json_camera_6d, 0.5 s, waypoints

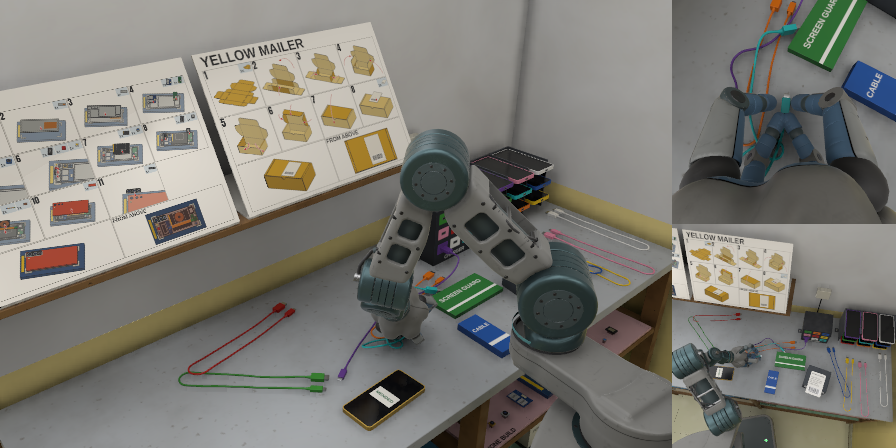R 151 205 1366, 27 33 90, 48 77 -42, 16, tips 0 -27 157, 26 0 157, 0 9 157, -8 0 157. Base. Camera 854, -1 -88 -47
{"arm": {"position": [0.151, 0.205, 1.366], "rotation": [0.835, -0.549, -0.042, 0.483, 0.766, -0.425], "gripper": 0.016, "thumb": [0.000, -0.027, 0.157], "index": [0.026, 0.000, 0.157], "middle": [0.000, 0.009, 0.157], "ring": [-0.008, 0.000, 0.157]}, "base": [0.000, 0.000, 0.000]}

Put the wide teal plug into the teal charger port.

{"arm": {"position": [0.154, 0.206, 1.374], "rotation": [0.834, -0.549, -0.042, 0.483, 0.767, -0.423], "gripper": 0.002, "thumb": [0.000, -0.027, 0.157], "index": [0.027, 0.000, 0.157], "middle": [0.000, 0.001, 0.152], "ring": [0.000, 0.000, 0.153]}, "base": [0.000, 0.000, 0.001]}
